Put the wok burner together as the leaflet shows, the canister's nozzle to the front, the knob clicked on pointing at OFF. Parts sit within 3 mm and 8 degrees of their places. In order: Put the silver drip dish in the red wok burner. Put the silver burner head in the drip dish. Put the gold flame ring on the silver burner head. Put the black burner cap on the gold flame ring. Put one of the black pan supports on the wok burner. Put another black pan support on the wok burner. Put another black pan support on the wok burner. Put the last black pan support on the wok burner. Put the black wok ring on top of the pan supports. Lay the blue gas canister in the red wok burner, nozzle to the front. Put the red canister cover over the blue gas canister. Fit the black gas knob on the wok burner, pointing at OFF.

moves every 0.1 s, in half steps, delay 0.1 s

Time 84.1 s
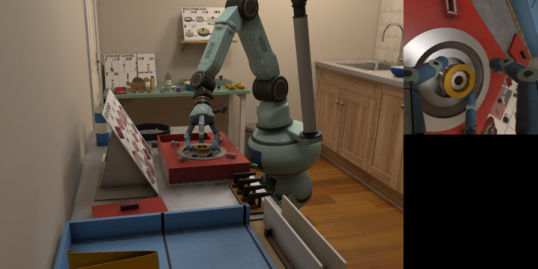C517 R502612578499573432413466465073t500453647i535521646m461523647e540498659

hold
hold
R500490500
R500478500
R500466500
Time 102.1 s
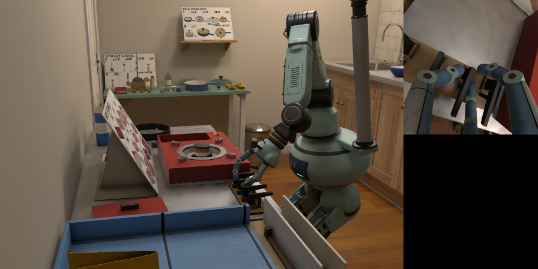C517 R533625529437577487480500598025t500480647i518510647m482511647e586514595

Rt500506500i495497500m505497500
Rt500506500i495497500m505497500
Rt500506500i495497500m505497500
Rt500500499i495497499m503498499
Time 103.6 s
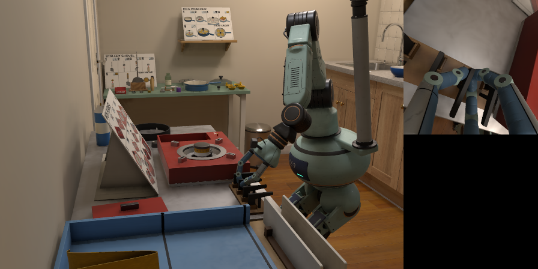C517 R533625529437577487480500598002t500488646i505505645m494505644e586514595

R500466500
R496442506500504500500
R488424514501510497500
R473418534501518496500
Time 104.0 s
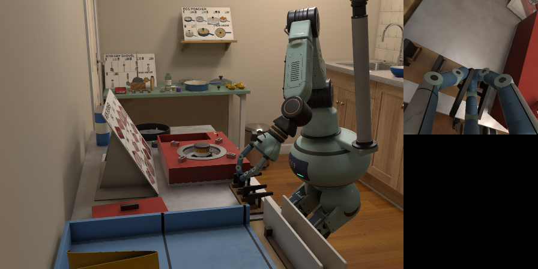C517 R533618530437576488481500598002t500488646i505505645m495505644e587510599

R455424555500526494500
R439444572500530494500i480483483
R432466583501532496500
R429484586501530497500
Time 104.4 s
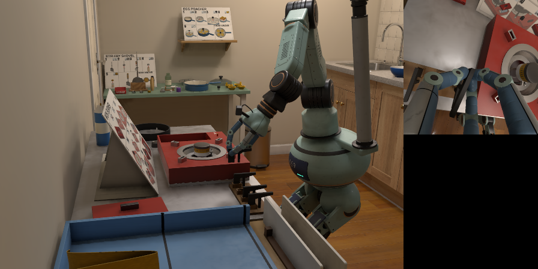C517 R524602541439579498498501600002t500488646i505505645m495505644e587504609

R428492589502528499500
R428494589503526501500
R430494588503526501500
R428496589501528502500
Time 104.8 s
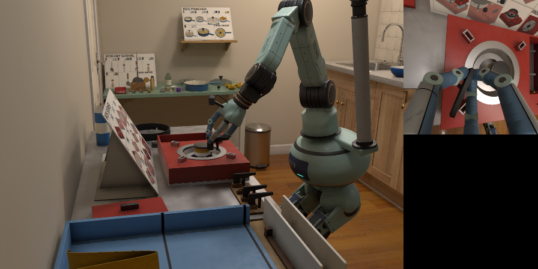C517 R508600561441580512519500598002t500488646i505505645m495505644e583503615

R426496589501528504500
R428496589503526503500
R431496586503526503500t499521487i481483483m521486483
R434502581502524506500
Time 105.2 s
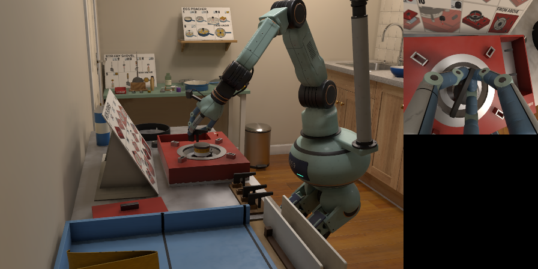C517 R492599581444579524539500592002t500488646i505505645m495505644e577504619

R443510569502520506500
R463518548502514506500
R482524523
R494516506503502501500
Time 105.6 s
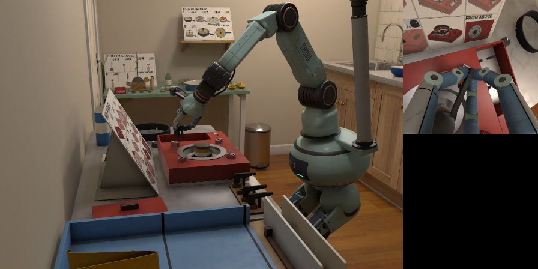C517 R479601596446577533553500585002t500488646i505505645m495505644e571507621

hold
R502500499500500500500t499521487i482482483
R502500499
hold
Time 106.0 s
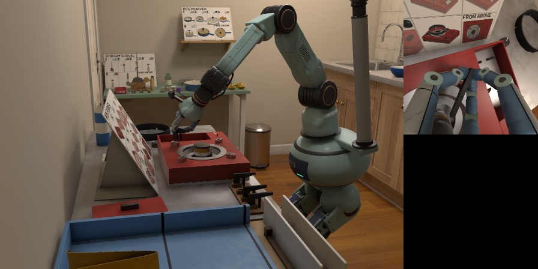C517 R479603597446577535553500585002t500488646i506505645m495505644e570508620

hold
R498502501
R498506501498500501500
R496510501
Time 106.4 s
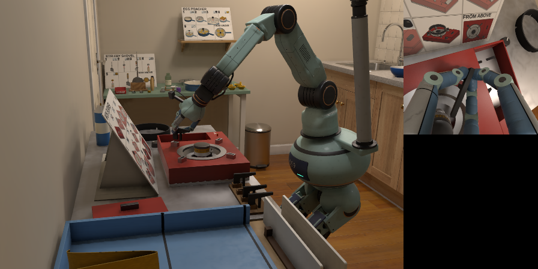C517 R478604597446577534553500585002t500488646i506504645m495505644e570508620

R498512501498500501500
R498510501
R500510500
R500512500t499522487
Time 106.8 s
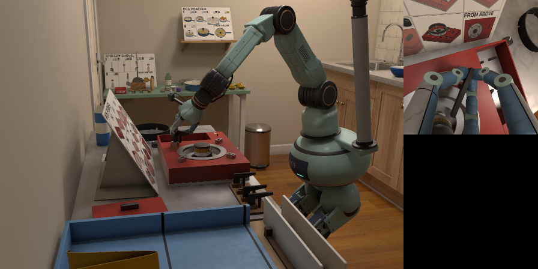C517 R478606597445577533553501585002t500488646i506504645m495505644e569509620

R500512500
R501510502
R501510502
R500512500
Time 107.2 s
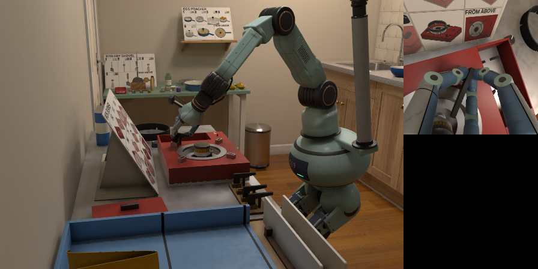C517 R478608597445577533553501585001t500488646i506504645m495505644e568510619

R500512500t499522487i483482484
Rt499522487
Rt499522486
Rt499522486
